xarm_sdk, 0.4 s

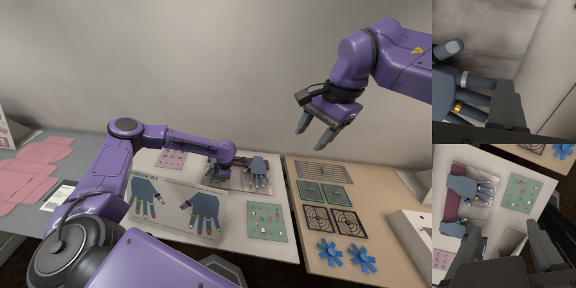R 498 -96 423, 0 0 -100, -71 -71 0, 60. L 471 143 71, 0 1 -100, -92 -40 0, 0. Base. Camera 123 32 705, 63 27 -73, 40 -92 0
right.set_servo_cartesian([497.5, -96.5, 423.0, 179.7, 0.1, -44.9])
right.set_gripper_position(543)
left.set_servo_cartesian([471.1, 142.5, 71.1, 179.9, 0.4, -66.6])
left.set_gripper_position(0)
base.move(0.0, 0.0, 0.0)

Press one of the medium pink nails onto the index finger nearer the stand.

right.set_servo_cartesian([497.8, -96.5, 422.8, 179.7, 0.1, -44.9])
left.set_servo_cartesian([471.1, 142.8, 65.1, 179.9, 0.4, -66.6])
left.set_gripper_position(4)
